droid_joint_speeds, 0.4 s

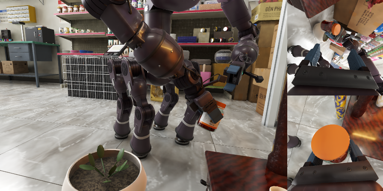R joints 71 51 -83 94 2 -19 38, 518 -78 349, 22 59 -78, 94 -35 0, 70. L joints 40 57 -51 110 -36 7 -25, 462 106 462, 28 -87 -40, 28 -32 90, 79. Torso joints 6. Camera 899 -592 536, -85 49 -20, 50 87 2

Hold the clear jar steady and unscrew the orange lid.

[0.55, -0.14, -0.71, 0.35, 0.44, -0.59, -0.27, 0.43, 0.82, 0.19, -0.89, 0.18, 0.82, -0.62, 0.81, 0.16, 0.000]
